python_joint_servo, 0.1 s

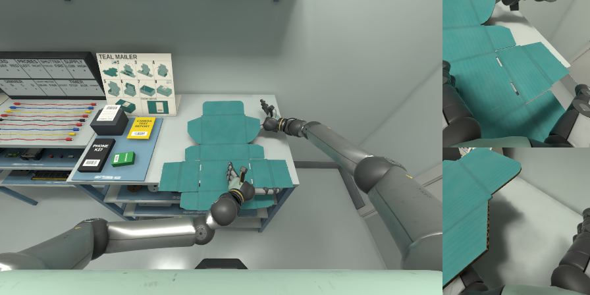R joints 54 29 -69 44 -17 34 126, 787 -149 903, 58 76 -29, 81 -55 20, 126, tips 0 -101 125, 23 101 129, 0 101 129, -23 101 129. L joints 27 21 -88 109 37 -47 124, 466 -124 887, 72 -50 -48, -51 -85 12, 126, tips 0 103 125, 23 -101 130, 0 -101 130, -23 -102 129. Torso joints 793. Base. Head 0 52. Camera 129 -1 1513, 61 0 -79, 0 -100 0
right.servo_j([0.942, 0.511, -1.212, 0.768, -0.291, 0.587, 2.204])
right.gripper.move(0.126)
right.move_thumb(0.000, -0.101, 0.125)
right.move_index(0.023, 0.101, 0.129)
right.move_middle(0.000, 0.101, 0.129)
right.move_ring(-0.023, 0.101, 0.129)
left.servo_j([0.467, 0.373, -1.530, 1.908, 0.639, -0.828, 2.156])
left.gripper.move(0.126)
left.move_thumb(0.000, 0.103, 0.125)
left.move_index(0.023, -0.101, 0.130)
left.move_middle(0.000, -0.101, 0.130)
left.move_ring(-0.023, -0.102, 0.129)
torso.move(0.793)
base.move(0.000, 0.000, 0.000)
head.move(0.001, 0.908)

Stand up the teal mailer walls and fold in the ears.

right.servo_j([0.947, 0.509, -1.214, 0.766, -0.296, 0.586, 2.208])
right.move_thumb(0.000, -0.103, 0.124)
right.move_index(0.023, 0.102, 0.129)
right.move_middle(0.000, 0.102, 0.129)
right.move_ring(-0.023, 0.102, 0.129)
left.servo_j([0.455, 0.381, -1.521, 1.894, 0.612, -0.804, 2.202])
left.move_index(0.023, -0.103, 0.128)
left.move_middle(0.000, -0.103, 0.128)
left.move_ring(-0.023, -0.103, 0.128)
